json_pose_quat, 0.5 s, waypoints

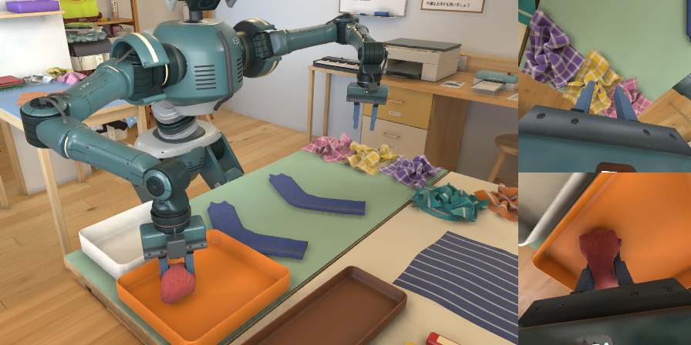R 476 -445 35, 3 -2 -100, 48 88 -1, 31. L 419 292 140, -1 0 -100, -91 -41 1, 36. Base. Camera 1040 -816 565, -62 66 -42, 73 69 -1
{"right": {"position": [0.476, -0.445, 0.035], "rotation": [0.018, 0.247, 0.969, -0.008], "gripper": 0.031}, "left": {"position": [0.419, 0.292, 0.140], "rotation": [0.003, 0.840, -0.543, -0.003], "gripper": 0.036}, "base": [0.000, 0.000, 0.000]}

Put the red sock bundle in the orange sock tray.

{"right": {"position": [0.477, -0.446, 0.023], "rotation": [-0.150, 0.243, 0.958, 0.035]}}
